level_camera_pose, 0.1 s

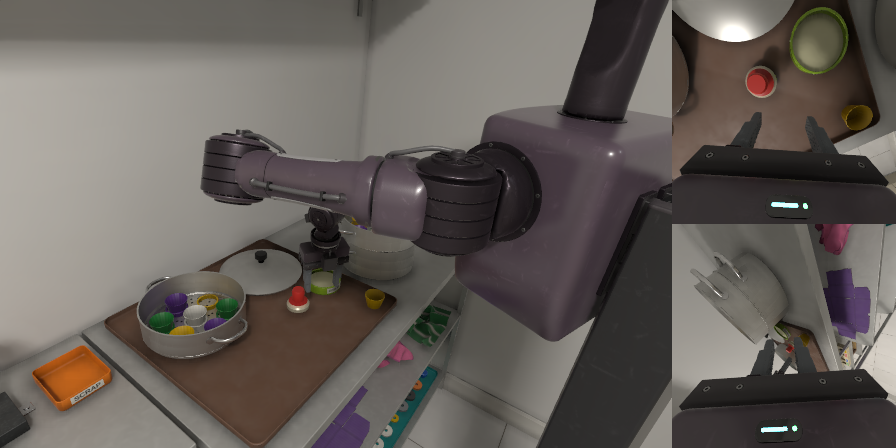R 407 524 932, -83 53 20, 29 70 -66, 28. L -1 573 800, -2 99 11, 93 -2 36, 63. Base. Camera 676, 3 45 89, 100 -6 0
R602631483417553520529570434028 L500643450498599511593498536063 B500500500

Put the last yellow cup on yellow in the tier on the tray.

L514647455498599513598499522063
